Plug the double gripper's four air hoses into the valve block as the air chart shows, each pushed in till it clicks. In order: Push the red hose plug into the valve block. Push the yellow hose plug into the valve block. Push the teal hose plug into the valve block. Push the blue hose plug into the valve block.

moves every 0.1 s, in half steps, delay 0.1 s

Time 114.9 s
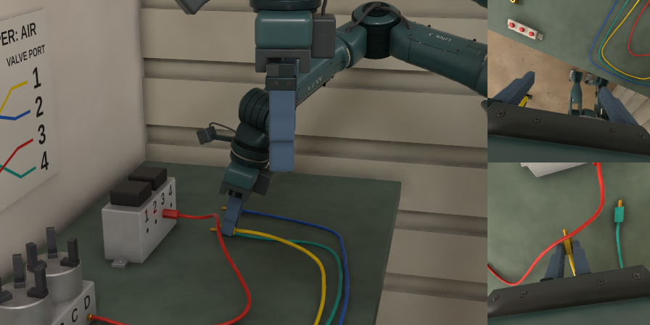C519 R494634556473596507525500597015e562557601 L513557428501600500507500600110e576522391

R421500506503500510500
R423506506
R429514509
R447516509
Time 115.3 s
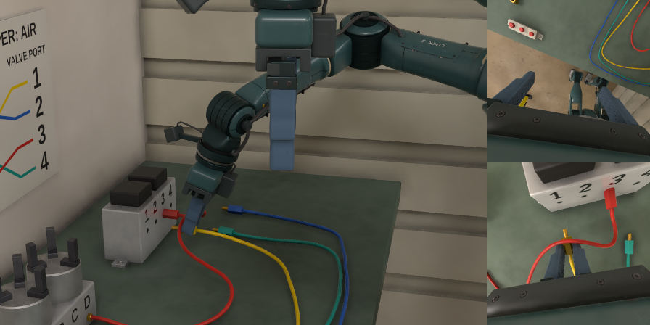C519 R478635558467594508525500597015e556560595 L513557428500600500507500600110e576521391

R469514507
R486508503
hold
R500500500
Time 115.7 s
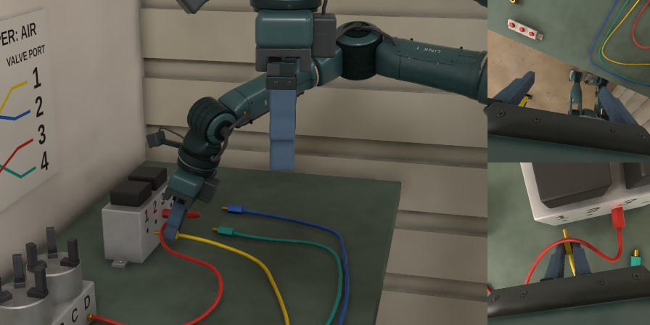C519 R472637559467594509525500597015e553564590 L513557428500600500507500600110e576521391

hold
hold
hold
R511508507
R529516515
